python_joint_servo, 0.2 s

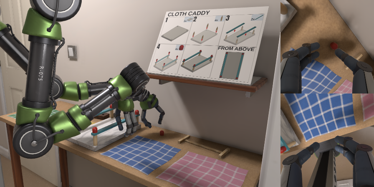R joints 29 -19 140 52 -115 102, 328 -250 147, 12 6 -99, -28 -95 -9, 34, tips 0 -26 146, 12 25 147, -12 25 147. L joints -35 30 64 16 -39 153, 638 -188 64, 25 -14 -96, 58 -77 26, 34, tips 0 26 145, 12 -25 147, -12 -25 147. Torso joints 665. Base. Camera -332 -792 501, 79 56 -24, 58 -81 1
right.servo_j([0.499, -0.330, 2.438, 0.900, -2.009, 1.775])
right.gripper.move(0.034)
right.move_thumb(0.000, -0.026, 0.146)
right.move_index(0.012, 0.025, 0.147)
right.move_middle(-0.012, 0.025, 0.147)
left.servo_j([-0.611, 0.515, 1.114, 0.271, -0.689, 2.677])
left.gripper.move(0.034)
left.move_thumb(0.000, 0.026, 0.145)
left.move_index(0.012, -0.025, 0.147)
left.move_middle(-0.012, -0.025, 0.147)
torso.move(0.665)
base.move(0.000, 0.000, 0.000)

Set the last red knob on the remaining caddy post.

left.servo_j([-0.634, 0.597, 0.944, 0.242, -0.604, 2.710])
